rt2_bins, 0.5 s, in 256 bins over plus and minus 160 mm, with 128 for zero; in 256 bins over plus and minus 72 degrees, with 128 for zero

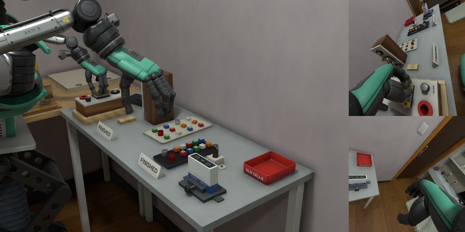R 261 -479 343, 1 -1 -100, 77 -63 1, 60, tips 15 9 124, 21 84 125, 4 84 125, -12 85 122, -27 87 109. L 396 340 115, -1 0 -100, -67 74 0, 9, tips 15 -35 124, 24 -59 125, 6 -59 125, -10 -42 56, -22 -42 51. Base. Camera -43 -1185 645, 43 82 -39, 88 -47 -3

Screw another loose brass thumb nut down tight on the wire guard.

0 128 128 128 128 128 128 94 128 128 128 128 128 128 128 128 128 128 128 128 128 128 128 129 128 128 128 128 27 255 128 128 128 128 128 128 128 128 128 128 128 128 128 128 128 128 128 128
